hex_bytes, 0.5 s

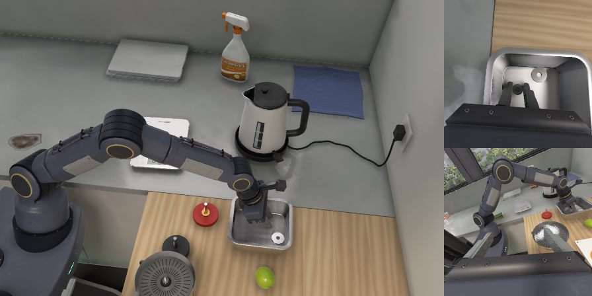R -199 799 308, -1 38 92, 96 25 -9, 110. L 166 1073 635, 43 90 -6, -15 0 -99, 23. Camera 1992, 2 76 64, 100 -3 0

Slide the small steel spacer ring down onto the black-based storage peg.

8017FF8018008008000008798A034E7DA80F84EFFF
